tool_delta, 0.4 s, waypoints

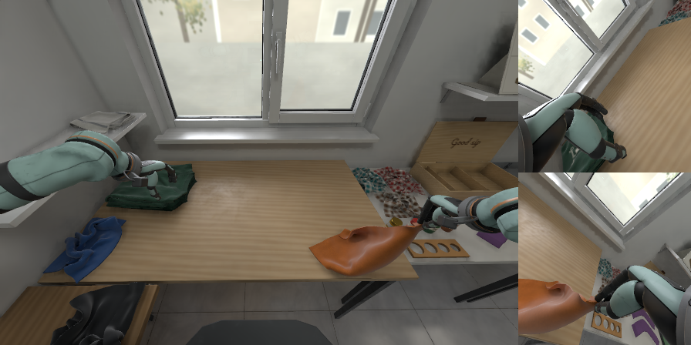R 413 379 247, 1 100 3, 29 -4 96, 0, tips 8 31 104, 16 42 105, 3 38 103. L -268 357 346, 3 100 0, -20 0 -98, 57, tips 13 -4 104, 18 -74 105, 4 -74 106. Base. Head 0 40. Camera 1533, 0 66 76, 100 0 0

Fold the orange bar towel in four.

R544520461500500489501t507519492i501486494m500498499 L504501507500515498503t500501500i500499500m500499500 B500500500
